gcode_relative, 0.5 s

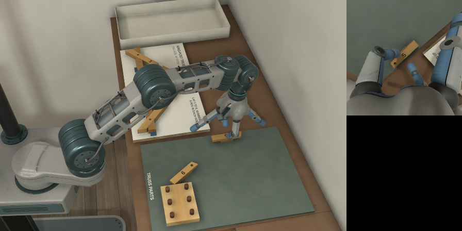R 672 159 65, -10 -1 -100, -15 99 0, 34, tips 0 -27 158, 124 0 138, 0 27 158, -124 0 139. Base. Camera 472 -750 1115, 1 68 -73, 100 -3 -2

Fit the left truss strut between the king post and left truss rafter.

G91 G1 X0.2 Y-0.4 Z-25.7 A0.0 B-0.5 C0.0 S34.2
